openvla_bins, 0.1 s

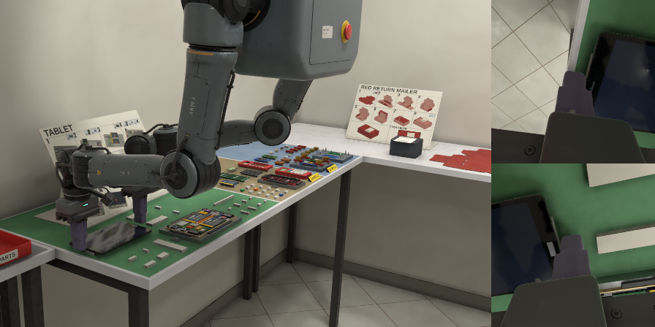R -294 153 1547, -3 97 26, 52 -21 83, 0. L -408 199 1363, -4 97 25, 51 -20 84, 0. Base. Camera 583, 3 -97 -26

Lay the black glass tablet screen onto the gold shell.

127 129 127 128 128 128 1 129 128 130 128 128 128 1 128 128 128
